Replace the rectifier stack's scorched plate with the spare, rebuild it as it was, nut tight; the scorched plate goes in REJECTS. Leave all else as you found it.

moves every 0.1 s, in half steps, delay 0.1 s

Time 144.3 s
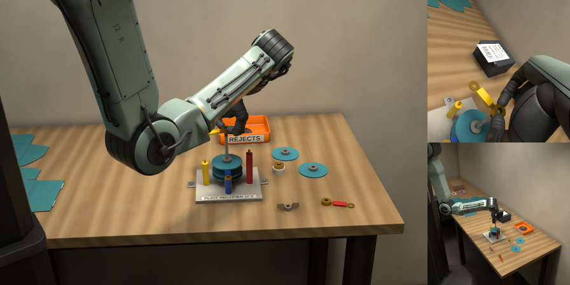C528 R503634515496600503442495581006t522538628i524572630m508554575r487552567e467594433

hold
hold
R500528500
R500556500
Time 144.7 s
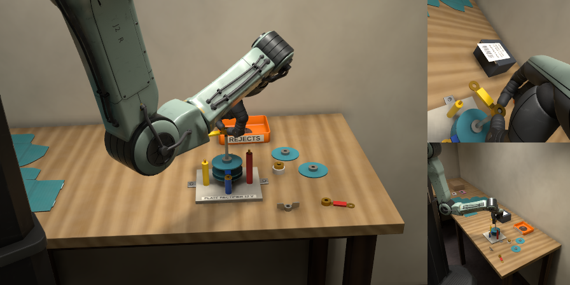C528 R503637515496600503442495581006t522538628i524572630m508554575r487552567e466594432

R500566500t502511496
R500558500
R500534500
R500510500
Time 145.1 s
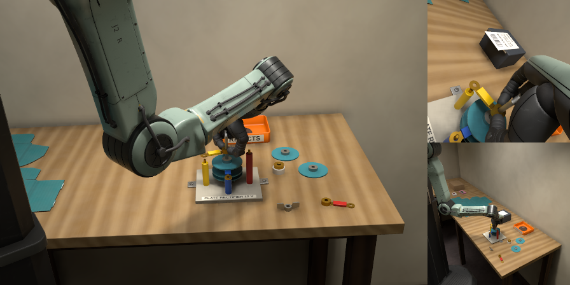C528 R503649515496600503442495581006t523538628i524572630m508554575r487552567e466594432

hold
hold
R500498500500498500500
R500500500500494500500
R500506500
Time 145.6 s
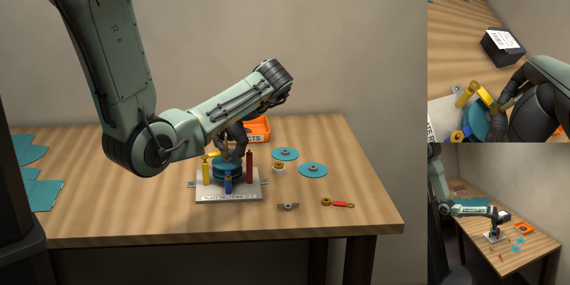C528 R503649515496600503441495581006t523538628i524572630m508554575r487552567e466594432

R500510500
R500512500
R500512500
R500508500
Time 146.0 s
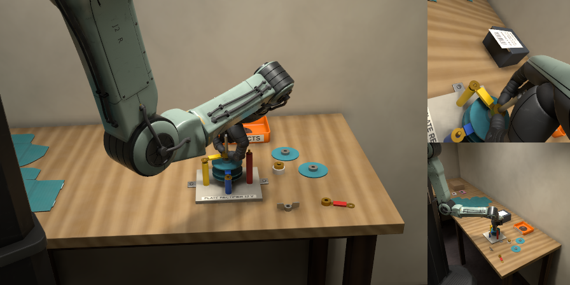C528 R503651515496600503440495580006t523538628i524572630m508554575r487552567e466594432

hold
hold
Rt501508497i501492497
Rt500503499i500497499
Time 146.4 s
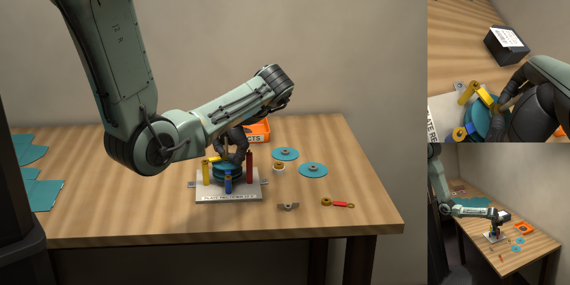C528 R503652515496600503440495580006t523538628i524572631m508554575r487552567e466594432

R500502500t500499500i500501500
hold
R500500500t500499500
Rt500499500i500501500
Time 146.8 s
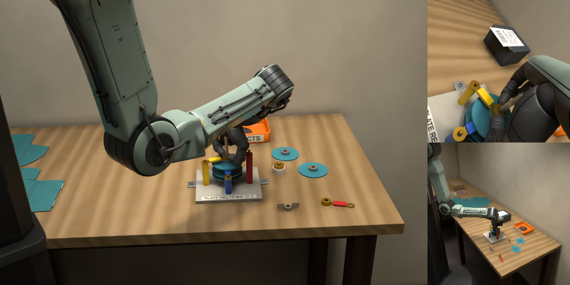C528 R503652515496600503440495580009t523536629i524574631m508554575r487552567e466594432

Rt500496500i499503499
Rt500494500i499507499m500499504r500498503
Rt500496500m500498508r500497507
Rt500499500i500503500m500499510r500497508
R500494500t500502500m500499508r500498507
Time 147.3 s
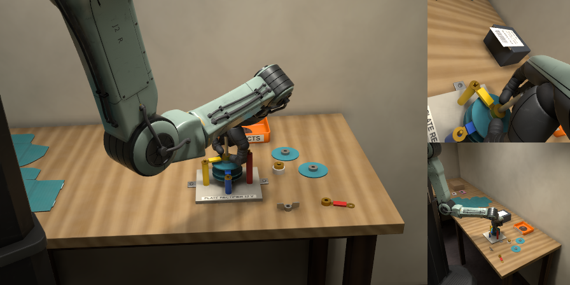C528 R503652515496600503440495580016t522531628i523580630m508552583r487549574e466594432

R500468500m500500506r500499505
R500440500r500500504
R498424499
R502422501t500498500i500502500m500500501
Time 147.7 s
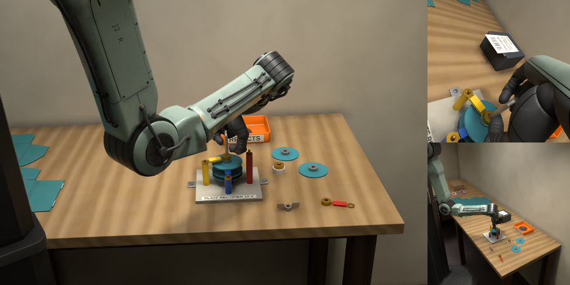C528 R503640515497600503440495580014t522533628i523580630m508552589r487548579e466594432

R514428503499504502500t500498500
R531440506499510502500
R561472513500520500500
R586504518500530500500
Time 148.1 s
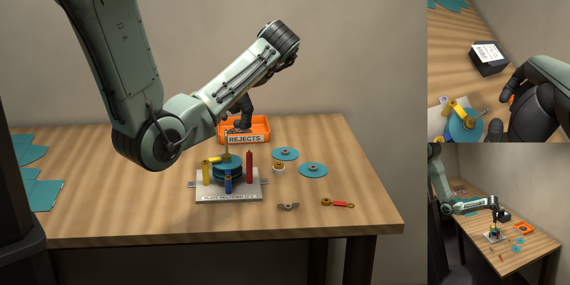C528 R511628516497600504447495585017t522531628i523582630m508552589r487548580e471593436

R595528518500532500500
R593542517501530498500
R587552516501528498500
R583560516501526498500
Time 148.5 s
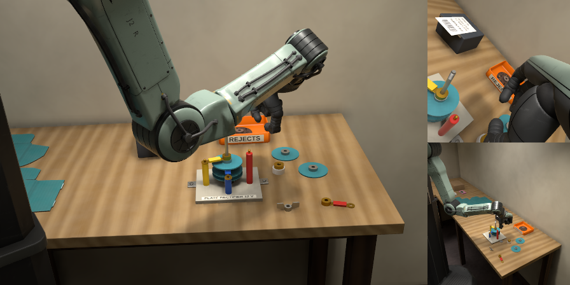C528 R531637520497600504468495595017t522531628i523582630m508552589r487548580e479591439

R576566515502522496500
R575570514502522496500
R573572513501522498500
R573572513501520498500
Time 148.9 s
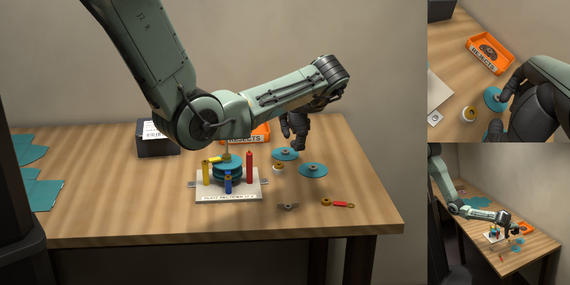C528 R546650523497600505482495598017t522531628i523582630m508552589r487548580e485588442

R567566512502518496500
R556556510502518496500
R531534506
hold
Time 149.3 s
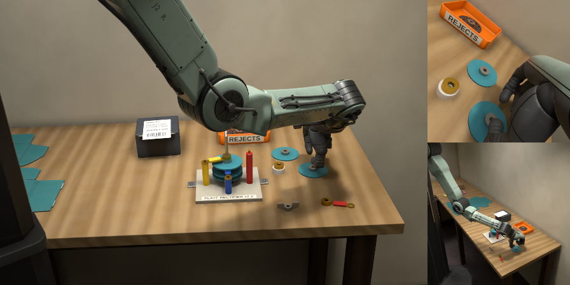C528 R560663526498600506496494600017t522531628i523582630m508552589r487548580e498582448

R498502499
hold
hold
hold
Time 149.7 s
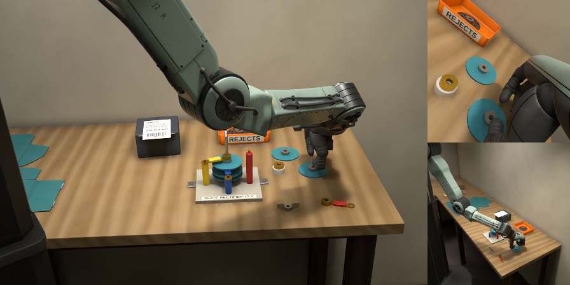C528 R559663525499600506496494600017t522531628i523582630m508552589r487548580e497582448

R502502501
R502502501
hold
hold
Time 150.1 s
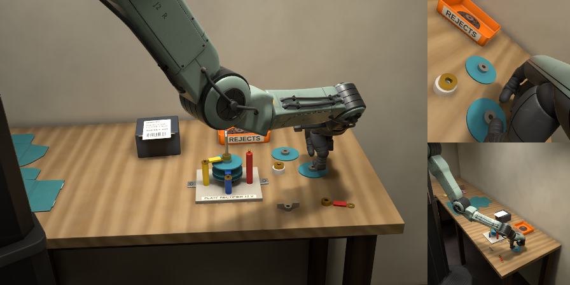C528 R560664526499600506495494600017t522531628i523582630m508552589r487548580e497582448

R500514500
R499530497
R499530497
R498524499
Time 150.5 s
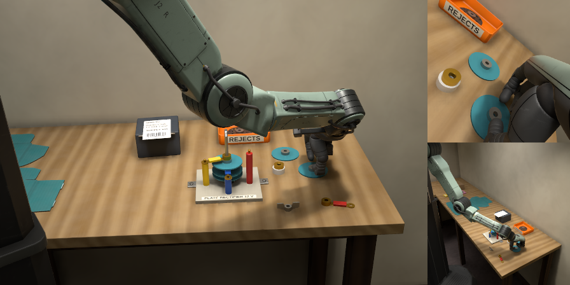C528 R560668525499600506495494600017t522531628i523582630m508552589r487548580e499581449

R500514500
hold
R498504499
Rt500501501i500499500
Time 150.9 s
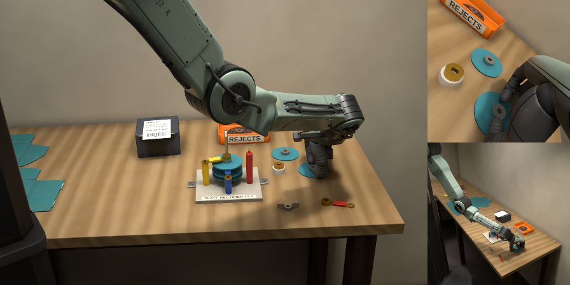C528 R560670525499600506496494600016t522531628i523582630m508552589r487548580e500581450

Rt500504501i500495500
hold
Ri500495501
Rt500502501i500495501
Ri501495500
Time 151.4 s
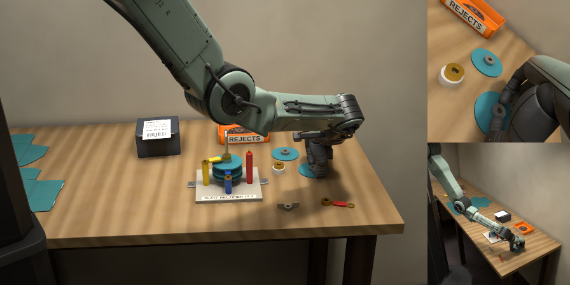C528 R560670525500600506495494600010t522535628i523576631m508552589r487548580e500581450

Rt500498501i501495500
Rt500501499i500497498
Rt500507497i501492496m500500497r500500497
Rt501514495i502488493m500500496r500500496
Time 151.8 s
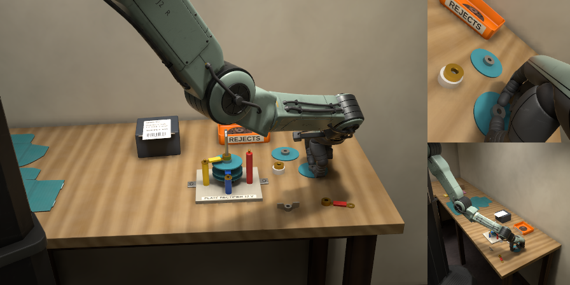C528 R560670525499600506496494600007t522536628i524573630m508552589r487548579e500581450

Rt502514495i503486493
Rt502515494i503485492m500500496r500500497
Ri503484492m500500496r500500497
Rm500500496r500500497
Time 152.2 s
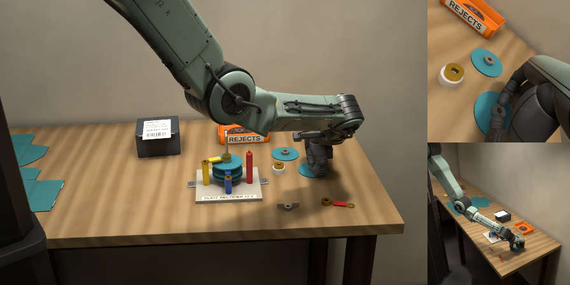C528 R560670525499600506496494600006t522537628i524573630m508552583r487549574e500581450

Rm500500496r500501497
R500500500m500500496r500501497
R497484501
R494462499t502515493m500501497r500501497
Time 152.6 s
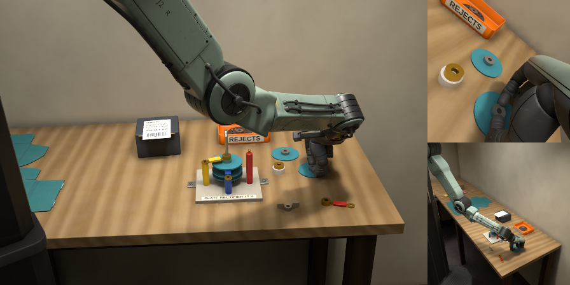C528 R560669525499600506495494600006t522537628i524572631m508552579r487549571e500581450

R478448495498498499500
R461442492498494499500
R449440490500490500500m500501499r500502498
R441436490499490502500
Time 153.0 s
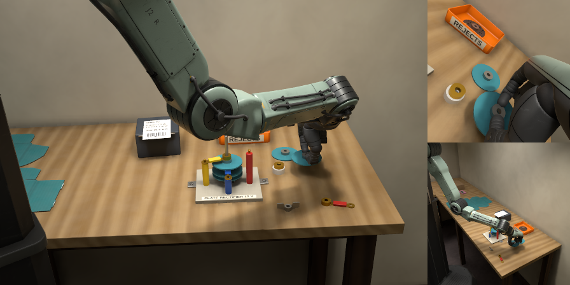C528 R554657524500600506493494600007t523537629i524572631m508553576r487550568e492586445

R435432489497490501500
R430426486497488501500
R425424486497486501500
R421428486497486501500
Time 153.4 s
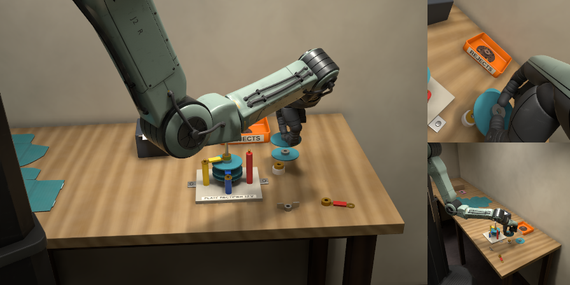C528 R537640521501600504483496598007t523537629i524572631m508554576r487552567e478591438

R415434485496486503500
R408444484496482503500
R405458482496480503500
R402474483495480502500
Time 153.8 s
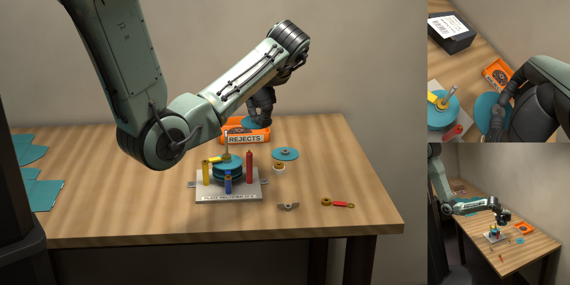C528 R520628518501600502473498596007t523537629i524572631m508554576r487552567e471593435

R413490484495482502500
R444512490497488501500
R474524497499494502500
R492518498
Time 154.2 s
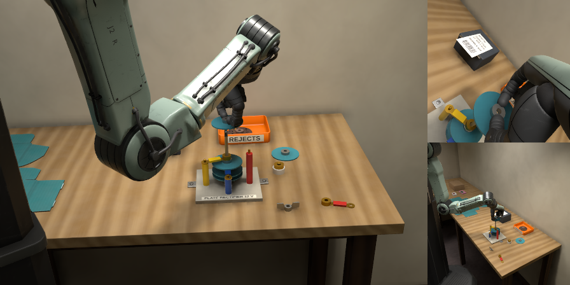C528 R504629515501600500462501593007t523537629i524572631m508554576r487552567e462595429

R500506500
hold
hold
hold
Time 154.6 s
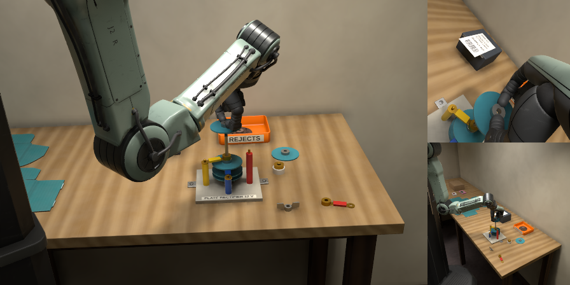C528 R504629515500600500462500593007t523537629i524572631m508554576r487552567e462595429

hold
R500498500
hold
hold
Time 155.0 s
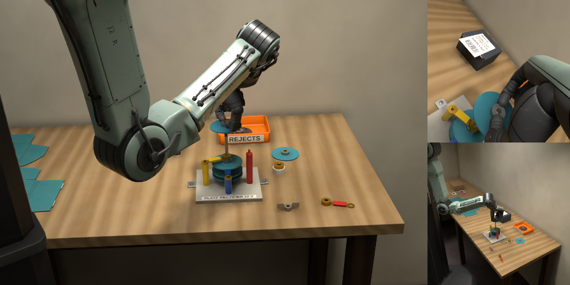C528 R504629515500600500462500593007t523537629i524572631m508554576r487552567e462595429

R498502499503500504500
R500506500504500509500
R501510498
R503512499
R500514500
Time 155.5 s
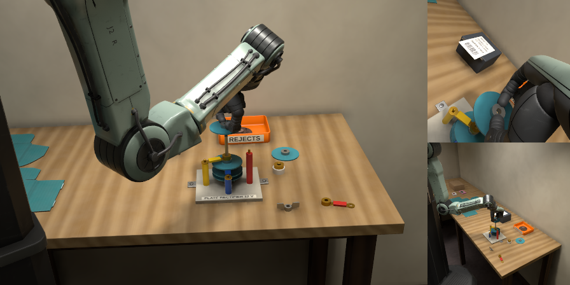C528 R503631514496600501462497592007t523537629i524572631m508554576r487552567e463595429

R497514501
R498510499
hold
R500500500
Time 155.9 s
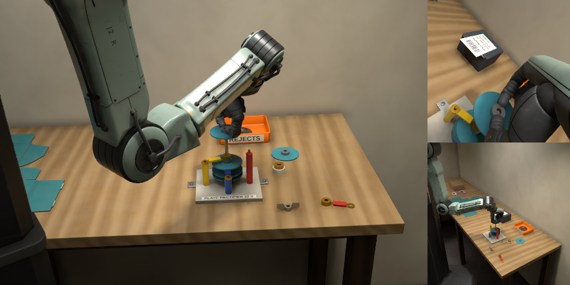C528 R503633514496600501462497592007t523537629i524572631m508554576r487552567e462595429

hold
R500502500
R500524500
R500546500
R500554500
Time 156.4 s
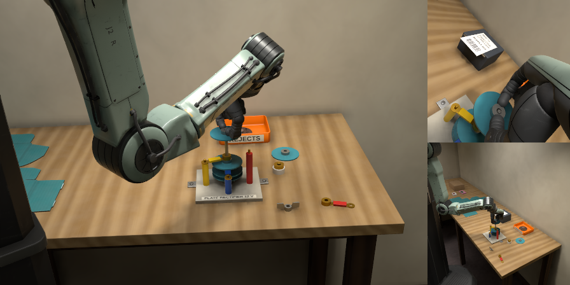C528 R503637515496600501462497592007t523537629i524572631m508554576r487552567e462595428

R500550500
R500540500
R498528499
R498514499
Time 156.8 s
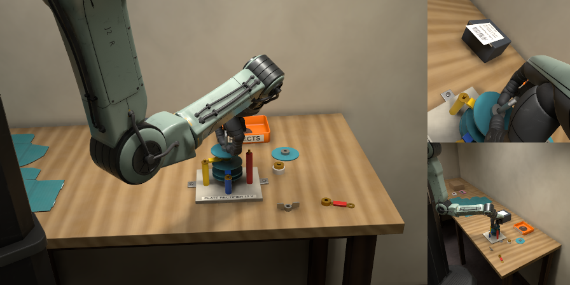C528 R503647515496600501462497592007t523537629i524572631m508554576r487552567e461595427

hold
hold
hold
R500500500t501508497i502492497
Rt501500500i500499500
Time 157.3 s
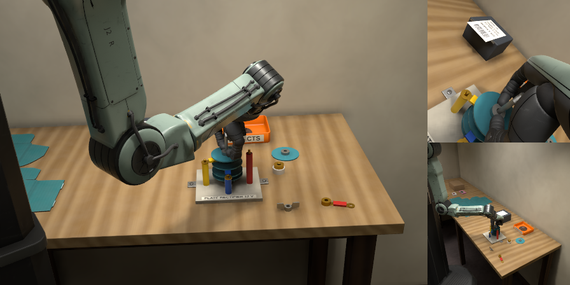C528 R503648515496600501462497592007t523537629i524572631m508554576r487552567e461595427

R500500500t500499500i500501500
hold
Rt500499499i500501499
Rt500498500
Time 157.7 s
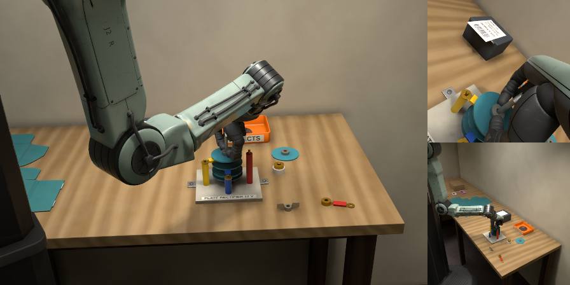C528 R503649515496600501462497592010t523535629i524574631m508554576r487552567e461595427

Rt500494501i499505499m500500501r500500501
Rt500494500i499507500m500499506r500498505
Rt499497500m500498509r500498506
Rt500501499i500502500m500498509r500499506
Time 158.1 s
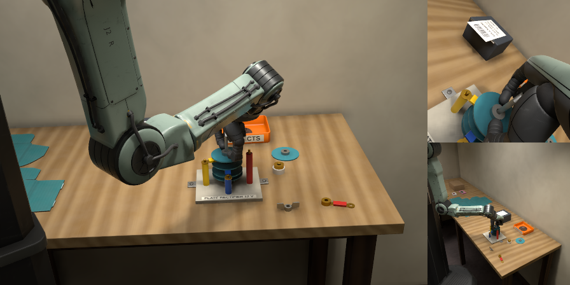C528 R503649515496600501462497592018t523530629i523580630m508553579r487551570e461595427

R500482500t500503500m500500507r500499506
R500452500t500502500m500500505r500499506
R500430500r500498505
R500420500
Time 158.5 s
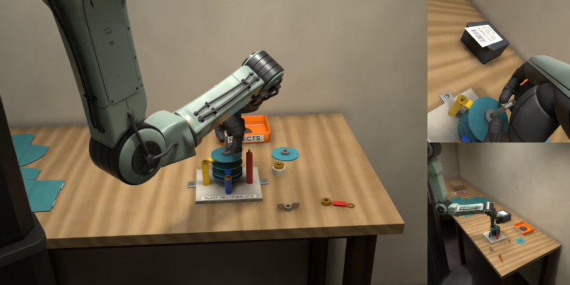C528 R503639515496600502462497593015t522532629i523580630m508552589r487549579e461595428

R509430496500504500500
R526452487500514500500
R541476479500526500500
R553496474500532500500
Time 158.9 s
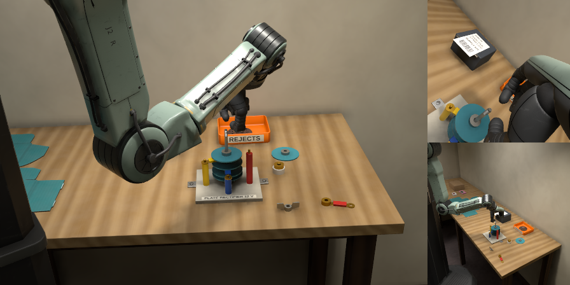C528 R507628513497600502469497595015t522532629i523580630m508552589r487548580e462595428

R559508471500536500500
R559516471500538500500
R562524470499536497500
R569534467499536497500
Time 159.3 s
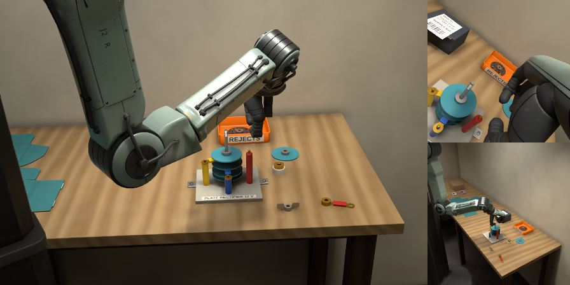C528 R522631506498600503500497600015t522532629i523580630m508552589r487548580e460595425

R572544465499536497500
R575556464499536497500
R575564464500536496500
R574568465500536496500
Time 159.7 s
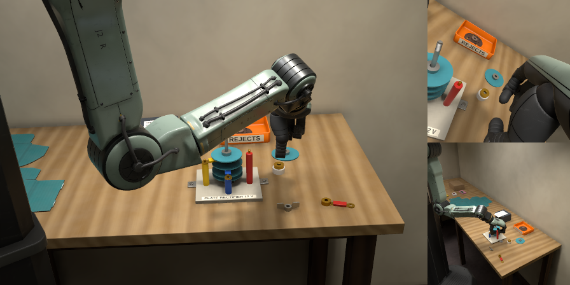C528 R539642498499600504527496596015t522532629i523580630m508552589r487548580e460595424

R571570466500534496500
R569570465500534496500
R566568468499532497500
R561560472499530497500
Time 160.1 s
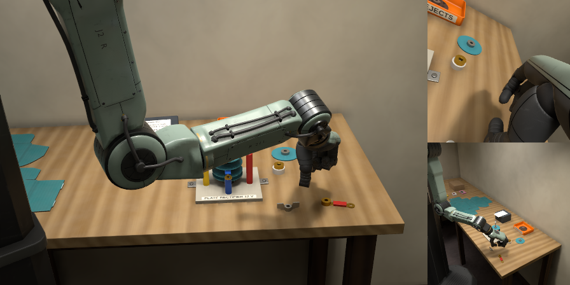C528 R554658490501600504551496586015t522532629i523580630m508552589r487548580e464595425

R546544480500522496500
R519520490500510496500
R504504497
hold
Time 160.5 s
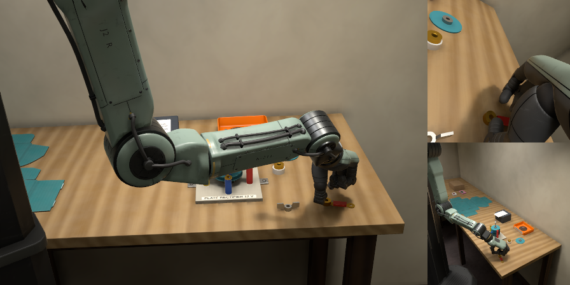C528 R560663487503600504559495580015t522532629i523580630m508552589r487548580e466595426

hold
R500516500
R502532501500502500500
R502534501
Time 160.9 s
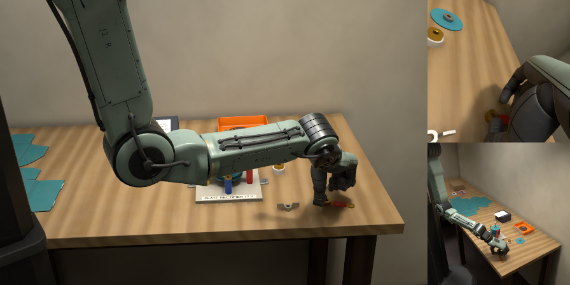C528 R560667487503600504560495580015t522532629i523580630m508552589r487548580e466595426

R499526502
R497514501
R498504499
Rt500501500i500498500
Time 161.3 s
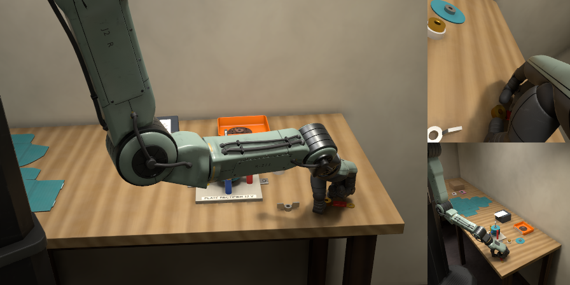C528 R560670487503600504560495580015t522532628i523580630m508552589r487548580e467595426

Rt500504500i500495500
R500502500
Ri501495500
Rt500502501i501495500
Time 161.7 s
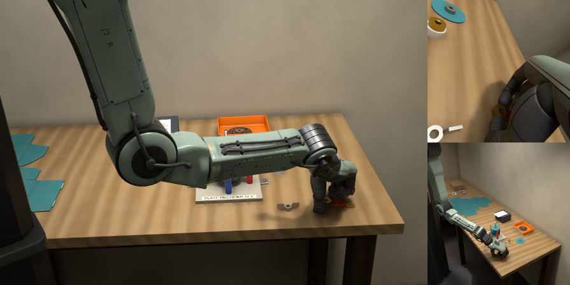C528 R560670487503600504560495580010t522535628i523576630m508552589r487548580e467595426

Rt500502501i501495500
Rt500499501i499500500
Rt500502499i500497498m500500499r500500499
Rt501506497i501493496m500500496r500500497
